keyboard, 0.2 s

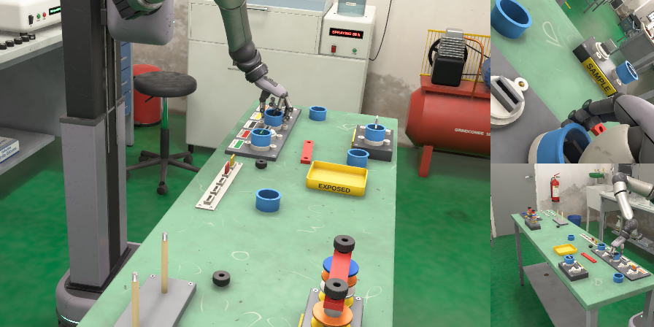R 114 531 1550, 1 100 0, 97 -1 -23, 42, tips 13 11 105, 20 64 105, 5 68 106, -8 37 46. Base. Camera 576, 3 40 92, 100 -6 0

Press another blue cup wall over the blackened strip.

> f1 x2 thumb 0 -12 1 index 0 5 0 middle 0 7 1
